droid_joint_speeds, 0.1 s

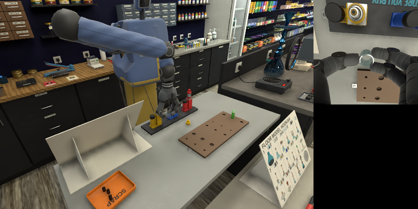R joints 112 34 -116 121 -70 8 72, 641 -129 107, 0 0 -100, -22 97 0, 18, tips 0 -22 158, 15 19 160, -15 18 160. Torso joints 688. Base. Camera 1379 -538 640, -80 37 -48, 44 89 -5

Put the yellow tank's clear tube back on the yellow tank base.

[0.25, 0.23, 0.09, 0.41, -0.11, 0.16, 0.18, 0.90, 0.000, 0.000, 0.000, 0.000, 0.000, 0.000, 0.000, 0.000, 0.000, -0.001, 0.000, 0.000, 0.00]
